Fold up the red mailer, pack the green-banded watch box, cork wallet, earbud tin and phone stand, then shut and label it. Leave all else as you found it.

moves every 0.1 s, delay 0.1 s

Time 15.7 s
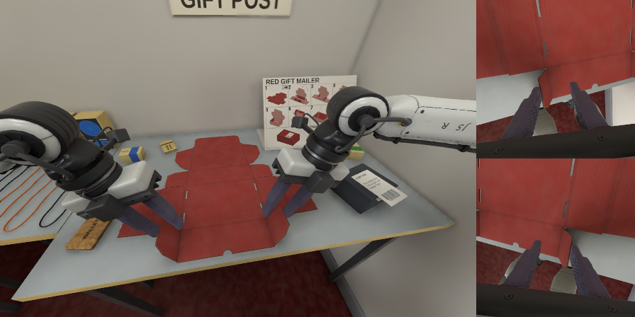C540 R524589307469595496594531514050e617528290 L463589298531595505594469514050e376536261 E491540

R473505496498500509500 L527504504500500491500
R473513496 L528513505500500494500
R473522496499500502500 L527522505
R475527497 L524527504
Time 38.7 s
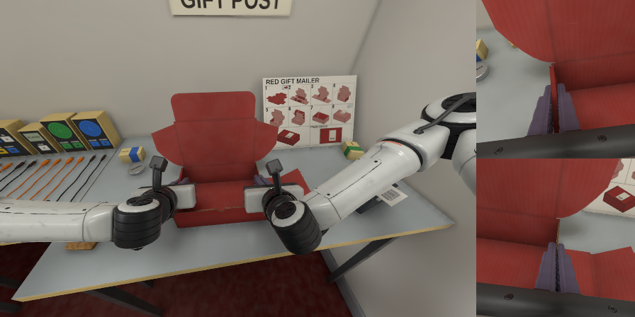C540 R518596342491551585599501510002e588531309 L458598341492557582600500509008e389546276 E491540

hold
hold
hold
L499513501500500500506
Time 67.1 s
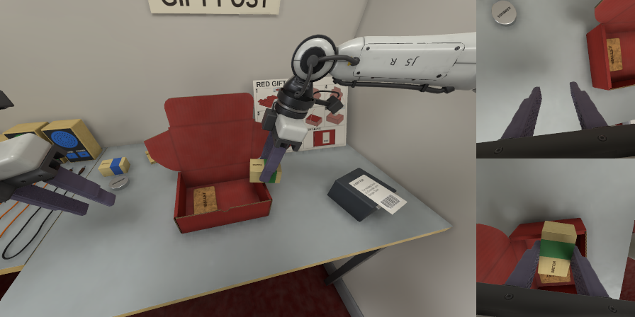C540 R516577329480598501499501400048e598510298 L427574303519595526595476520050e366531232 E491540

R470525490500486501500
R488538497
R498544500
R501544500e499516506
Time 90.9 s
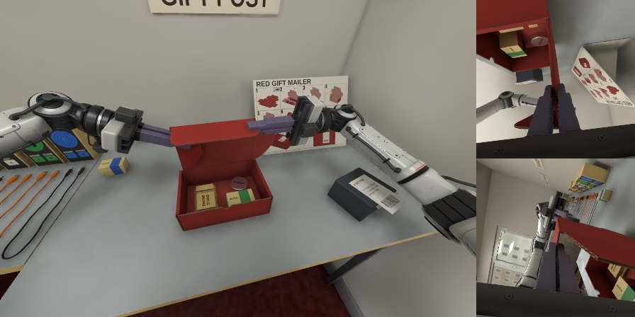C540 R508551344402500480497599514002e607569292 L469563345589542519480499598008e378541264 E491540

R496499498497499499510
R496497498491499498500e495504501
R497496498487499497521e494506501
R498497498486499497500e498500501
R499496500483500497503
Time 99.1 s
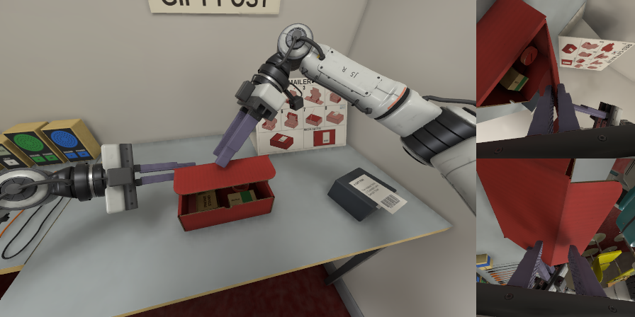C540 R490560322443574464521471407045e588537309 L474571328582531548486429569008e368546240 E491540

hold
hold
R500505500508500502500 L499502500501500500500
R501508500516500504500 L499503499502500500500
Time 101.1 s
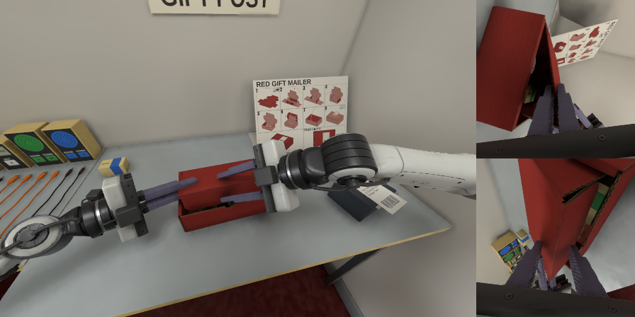C540 R492580318427561531518561423047e615549292 L475580323580517557494407536008e368557232 E491540

hold
hold
hold
R499501500500500500503 L500502501499499500509
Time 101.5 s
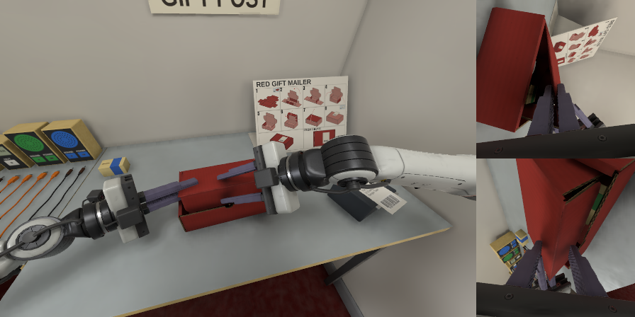C540 R492580318427561531518560422047e615549291 L475580323580517557494407536008e368559232 E491540

L500503500499499500510
L500504500499500500506
R500500501 L498504498499500500507
R500500502500500500500 L489501491
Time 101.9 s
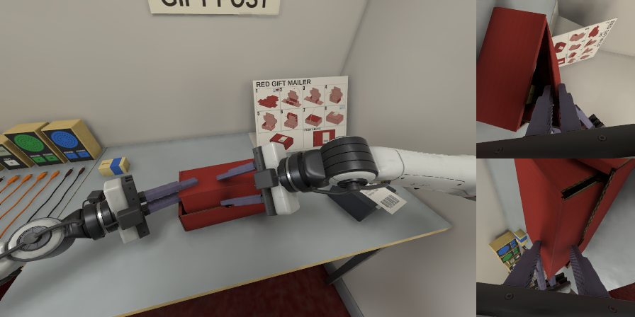C540 R492580318427561530518560422050e615549292 L475580323580517558494407535011e368559232 E491540

L478496485
L476496482
R500500501 L478495484
L481495486
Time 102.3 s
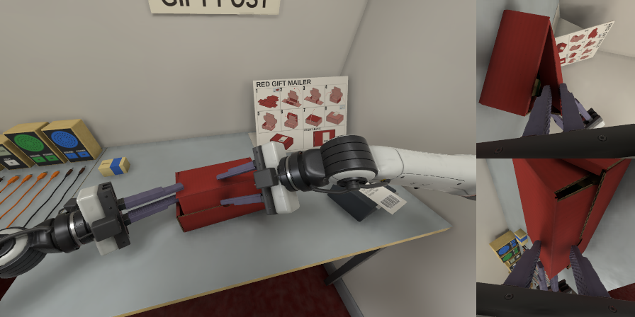C540 R491580318427561530518560422050e615549292 L466580317580518558494407536015e367558221 E491540

L485497489
L488498492
L490497493
L492498494500500499500
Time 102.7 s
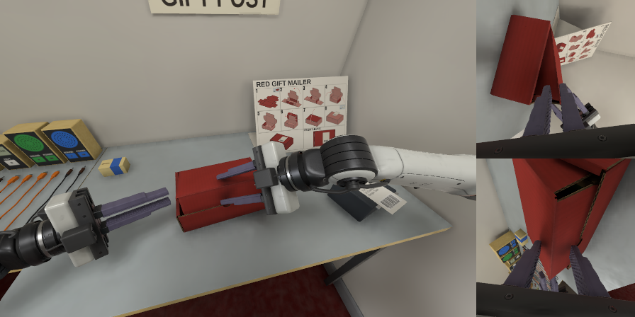C540 R491580318427561530518560422050e615549292 L460578312580518558494407536015e366551212 E491540

L493499495
L493498495
R501502499498499499514 L493499495
R502506495492498498500
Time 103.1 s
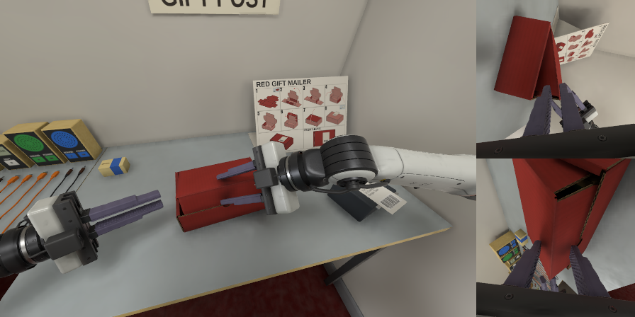C540 R491580318427561530518560422050e615549292 L457577310580517558493407536015e366547208 E491540

R503510490489497497523
R503511489493498498500
R502513490497500499503e502501498
R502514493499500500500
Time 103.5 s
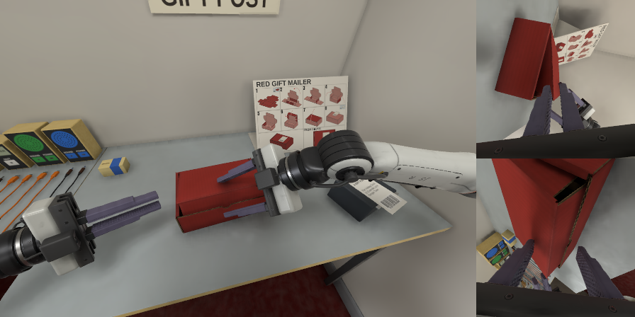C540 R493583315428566521523551417073e615549292 L456577309580517558493407536015e366549206 E491540

R502513494
R501512496
R500512497
R501512498
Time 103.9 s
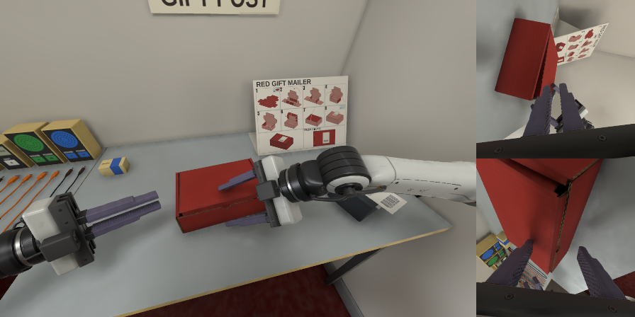C540 R493589312428566520522550416077e616551290 L456577309580517558493407536015e366549206 E491540

R501510498
R500505499
hold
R500502500
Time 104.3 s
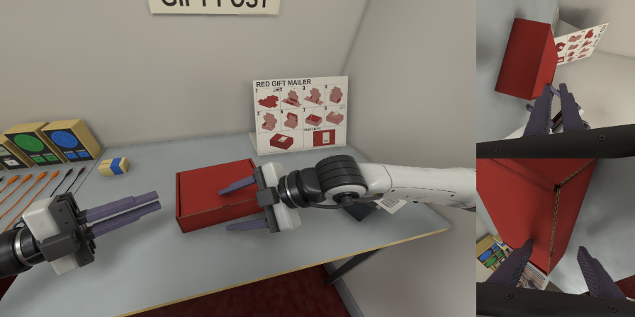C540 R493592312428566521522551417077e617553289 L456577309580517558493407536015e366549206 E491540

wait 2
R500498500 L500498501500501508506
R500495500 L500496502500503517511e497486506
R500492501 L502496502499503519500e497488509
R500491501 L500495503500502520521
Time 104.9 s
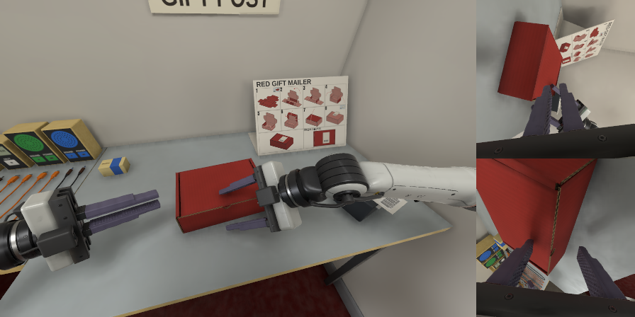C540 R493591311428566520522550416076e617552289 L456576309578527556506407536015e366545208 E491540

R500488500 L501496504499505527500
R500485500 L500497506497508534515
R500482500 L499497507497510536500
R500479500 L499498506496512535504
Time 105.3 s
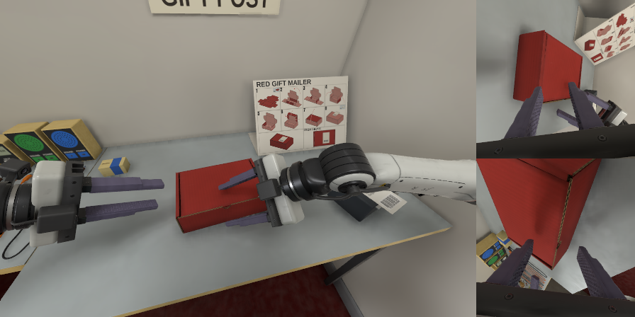C540 R494586312428566520523550416076e616550290 L457574311565558549546418535046e365532220 E491540

R500478500 L500500505494514534500
R500480500 L500503505492515534500
R500489500 L501505505490517533500
R500498500 L501506505490517529500e549465549
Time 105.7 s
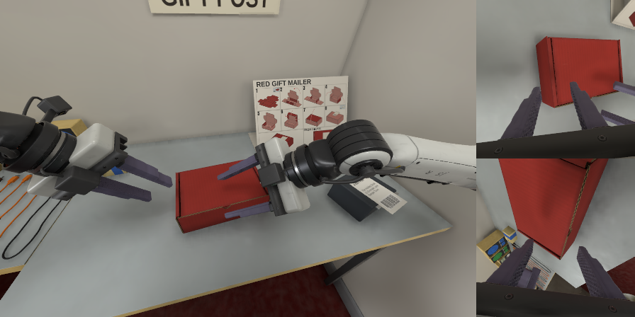C540 R494577311428566520522550416076e616546291 L456574314534589532587458526050e378503243 E491540

L501504503493510517500e530486531
R499501500 L501501500498503506500
L500500499
L500500500
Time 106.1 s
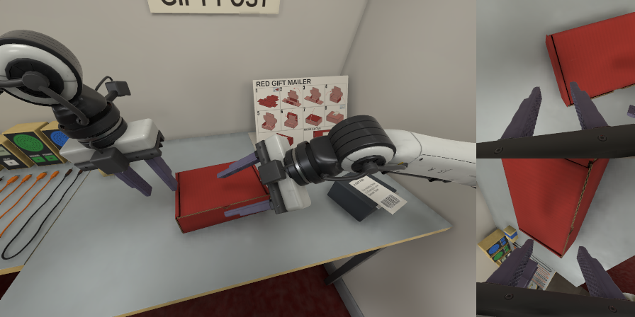C540 R493576312428566520523550416076e616546291 L457576315511598519598487514050e392494257 E491540

hold
B498500494
B494500482
B490500470
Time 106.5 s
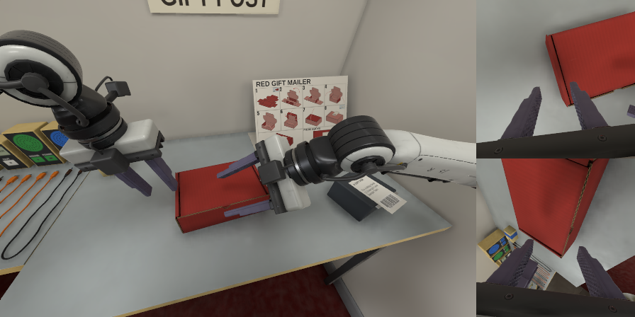C540 R493577312428566520523550416076e616546291 L457576315511598519598486514050e392494257 E491540

B487500459
R501500500 L501500500 B484501449
B482501440
B480501433
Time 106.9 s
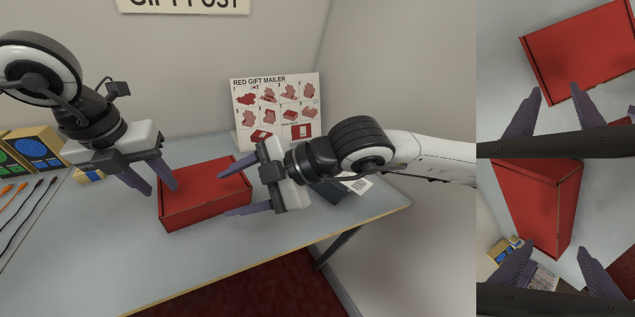C540 R494577312428566520523550416076e616546291 L457576315511598519598486514050e392494256 E491540

L501500500 B478502428
R501500500 L501500500500501500500 B477502426
B477502426
R500500500500501500500 B477501428
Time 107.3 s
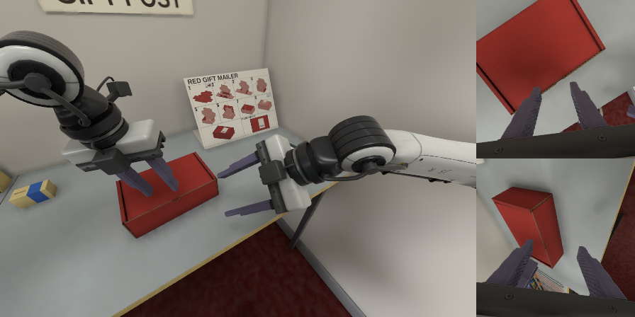C540 R494577312428566520522550416076e616546291 L457576315511598519598486513050e392494257 E491540

B478501431
B480501436
L499500500 B483501444
B486501454
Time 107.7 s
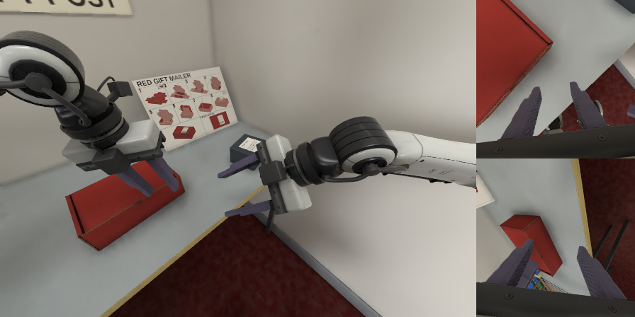C540 R494577312428566521522550416076e616546291 L457576315511598519598487513050e392494257 E491540

R499500500 B489501464
L499500500 B493500475
B497500488
R499500500500499500500 L499500500500499499500
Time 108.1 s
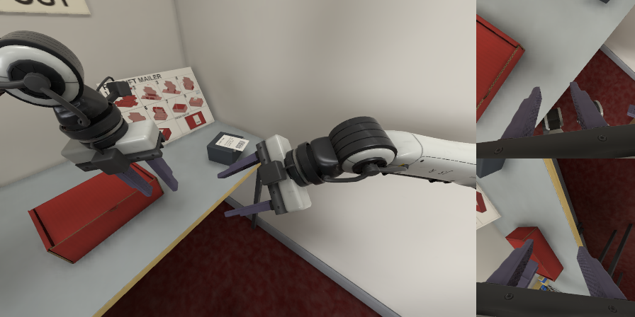C540 R494576312428566521522550416076e616546290 L457576315511598519598486513050e392494257 E491540

hold
L500500500500500500500
hold
hold
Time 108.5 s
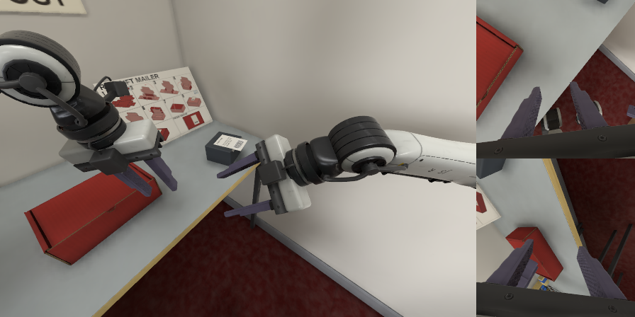C540 R493576311428566520522550416076e616546291 L457576315511597519598486514050e391494256 E491540

hold
R506500517488513508490
R511500535476525516478
R514502541471528519500
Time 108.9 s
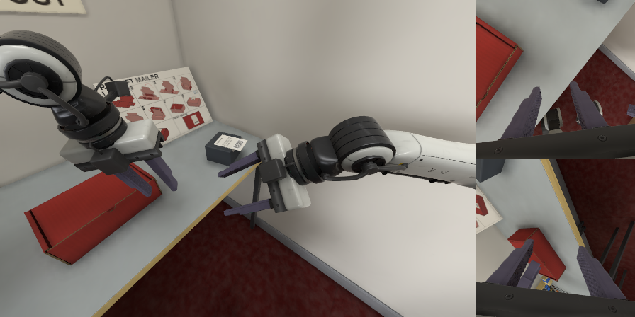C540 R494576314426564521513545411076e618547290 L457576315511597519598486514050e392494257 E491540

R514502541470528520467
R514503541470526521500
R513504540470524522474
R513505540469523522500
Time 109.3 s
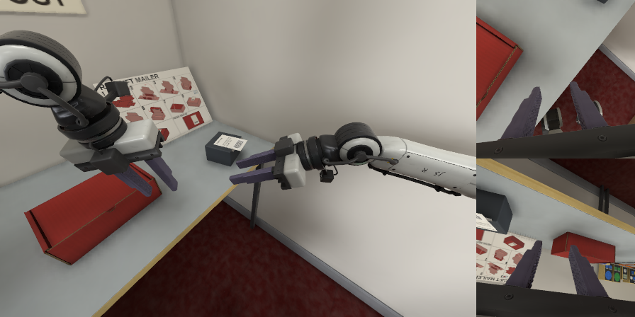C540 R500577330420553527471504404047e623552282 L457576315511597519598486514050e391494256 E491540

R514506541468521522492
R514507541468519523500
R513509540467518524500
R513510540466516524500
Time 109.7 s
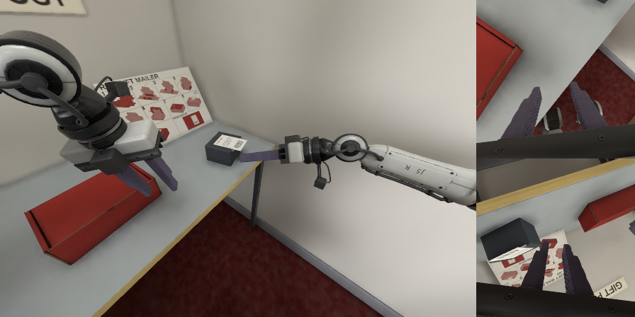C540 R506580348413538532451447431024e623557280 L457576315511597519598486514050e391494256 E491540

R513510540466514524500
R513511540466513525500
R512511537468511524500
R507507522480506515500
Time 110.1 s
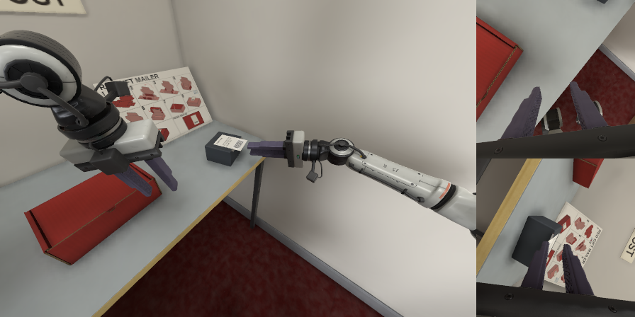C540 R512584366410523537469407481024e617568282 L457576315511597519598486514050e391494256 E491540

R502502507
hold
hold
R493501504
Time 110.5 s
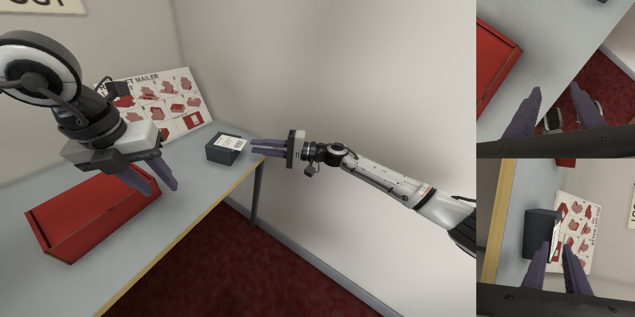C540 R515586374409515539486401507024e614572283 L457576315511597519598486514050e391494257 E491540

R486502508
R483503509
R484503509
R484503508
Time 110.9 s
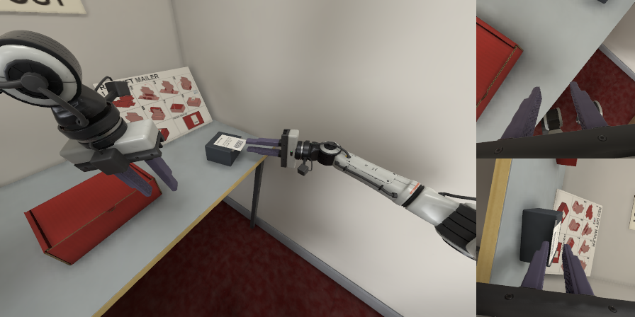C540 R510587377409515539486401506024e610572287 L457576315511597519598486514050e391494256 E491540

R485503508
R491502505500499500500
hold
hold
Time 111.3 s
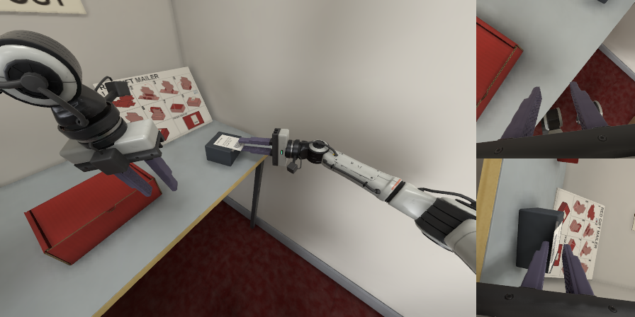C540 R504589380409515538486401506024e605574291 L457576315511597519598486514050e391494256 E491540

R500499500500501500476
hold
hold
hold
